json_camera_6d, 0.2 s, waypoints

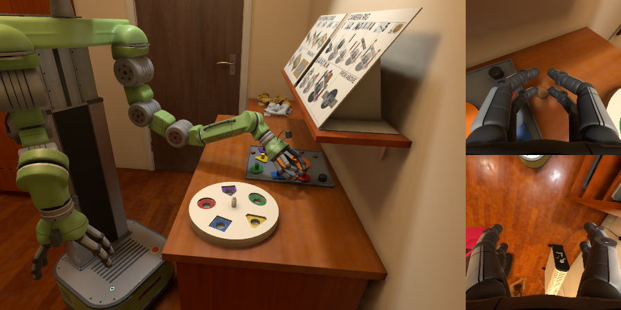R -375 256 621, -3 89 46, 97 -9 24, 126, tips 18 -74 147, 18 74 147, -18 74 147, -18 -74 147. L 233 63 926, 66 73 -15, -57 36 -74, 12, tips 18 14 147, 18 -14 146, -18 -16 147, -18 16 148. Base. Camera 551, 3 -89 -46
{"right": {"position": [-0.375, 0.256, 0.621], "rotation": [-0.249, -0.451, 0.857, 0.968, -0.086, 0.237], "gripper": 0.126, "thumb": [0.018, -0.074, 0.147], "index": [0.018, 0.074, 0.147], "middle": [-0.018, 0.074, 0.147], "ring": [-0.018, -0.074, 0.147]}, "left": {"position": [0.233, 0.063, 0.926], "rotation": [0.486, -0.574, -0.659, -0.572, 0.361, -0.736], "gripper": 0.012, "thumb": [0.018, 0.014, 0.147], "index": [0.018, -0.014, 0.146], "middle": [-0.018, -0.016, 0.147], "ring": [-0.018, 0.016, 0.148]}, "base": [0.000, 0.000, 0.000]}

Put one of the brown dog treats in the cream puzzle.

{"right": {"position": [-0.375, 0.256, 0.621], "rotation": [-0.249, -0.451, 0.857, 0.968, -0.087, 0.236], "gripper": 0.126, "thumb": [0.018, -0.074, 0.147], "index": [0.018, 0.074, 0.147], "middle": [-0.018, 0.074, 0.147], "ring": [-0.018, -0.074, 0.147]}, "left": {"position": [0.201, 0.082, 0.889], "rotation": [0.462, -0.561, -0.687, -0.628, 0.340, -0.700], "gripper": 0.012, "thumb": [0.018, 0.014, 0.147], "index": [0.018, -0.014, 0.147], "middle": [-0.018, -0.008, 0.144], "ring": [-0.018, 0.008, 0.144]}, "base": [0.000, 0.000, 0.000]}
